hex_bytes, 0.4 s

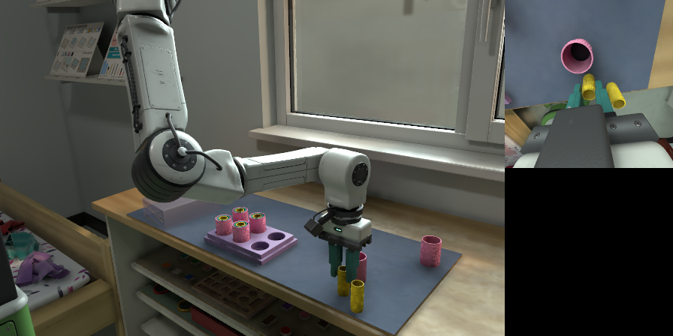R 165 489 776, 0 100 0, 74 0 -67, 25. Base. Camera 549, -2 31 95, 100 5 0

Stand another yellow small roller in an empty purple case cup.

80F7DB684800800800C74800800800
